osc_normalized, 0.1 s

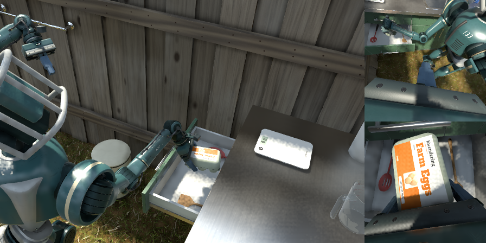R 586 -347 155, 14 -55 -82, -97 -25 0, 102. L 392 217 550, -27 -71 -64, -94 35 1, 0. Camera -350 -649 1169, 72 30 -63, 42 -91 5

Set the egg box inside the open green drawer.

[0.012, -0.003, -0.129, 0.000, 0.000, 0.000, -0.60, 0.000, 0.000, 0.000, 0.000, 0.000, 0.000, 0.99]
